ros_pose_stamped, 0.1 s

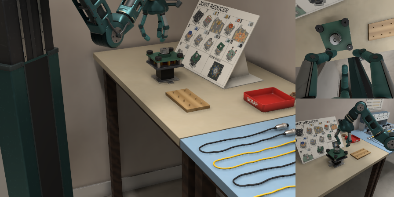R 148 440 1038, 1 0 -100, 14 -99 0, 48, tips 0 -32 152, 28 16 153, -28 16 152. Base. Camera 953 -1066 1477, -46 81 -38, 88 48 -3
pose: {position: {x: 0.1476, y: 0.4404, z: 1.0375}, orientation: {x: -0.998, y: -0.070, z: -0.004, w: 0.001}}
gripper: {position: 0.0477}
thumb: {thumb_x: 0.0000, thumb_y: -0.0319, thumb_z: 0.1521}
index: {index_x: 0.0283, index_y: 0.0163, index_z: 0.1526}
middle: {middle_x: -0.0276, middle_y: 0.0159, middle_z: 0.1522}
base: {forward: 0.0000, left: 0.0000, turn_left: 0.000}

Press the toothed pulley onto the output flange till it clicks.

pose: {position: {x: 0.1410, y: 0.3973, z: 1.0604}, orientation: {x: -0.996, y: -0.087, z: -0.002, w: -0.002}}
gripper: {position: 0.0476}
thumb: {thumb_x: 0.0000, thumb_y: -0.0320, thumb_z: 0.1521}
index: {index_x: 0.0282, index_y: 0.0168, index_z: 0.1526}
middle: {middle_x: -0.0277, middle_y: 0.0155, middle_z: 0.1523}
base: {forward: 0.0001, left: 0.0000, turn_left: 0.000}
